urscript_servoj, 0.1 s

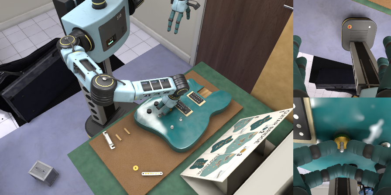R joints 92 27 -106 82 -73 83 -28, 473 -108 63, -25 4 -97, -20 -98 1, 10, tips 19 -13 108, 19 13 109, -19 5 107, -19 -6 107. L joints 140 61 -110 123 -57 98 -30, 350 217 300, 0 0 -100, 0 -100 0, 112, tips 19 66 131, 19 -66 131, -19 -66 131, -19 66 131. Torso joints 699. Base. Camera 765 -709 1016, -34 50 -80, 85 53 -3
servoj([1.6091, 0.4793, -1.8431, 1.4231, -1.2695, 1.4422, -0.4822]) # right
rq_move(233) # right
set_thumb([0.019, -0.013, 0.108]) # right
set_index([0.019, 0.013, 0.109]) # right
set_middle([-0.019, 0.005, 0.107]) # right
set_ring([-0.019, -0.006, 0.107]) # right
servoj([2.4517, 1.0676, -1.9226, 2.1453, -0.9959, 1.7158, -0.5238]) # left
rq_move(0) # left
set_thumb([0.019, 0.066, 0.131]) # left
set_index([0.019, -0.066, 0.131]) # left
set_middle([-0.019, -0.066, 0.131]) # left
set_ring([-0.019, 0.066, 0.131]) # left
set_torso([0.699])
set_base([0.000, 0.000, 0.0000])

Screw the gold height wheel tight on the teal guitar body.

servoj([1.6263, 0.5632, -1.8616, 1.5153, -1.2440, 1.2640, 0.1650]) # right
rq_move(255) # right
set_thumb([0.019, -0.006, 0.103]) # right
set_index([0.019, 0.000, 0.100]) # right
set_middle([-0.019, -0.003, 0.101]) # right
set_ring([-0.019, 0.002, 0.101]) # right
servoj([2.4528, 1.0669, -1.9219, 2.1437, -0.9947, 1.7175, -0.5243]) # left
set_base([0.000, 0.000, 0.0001])
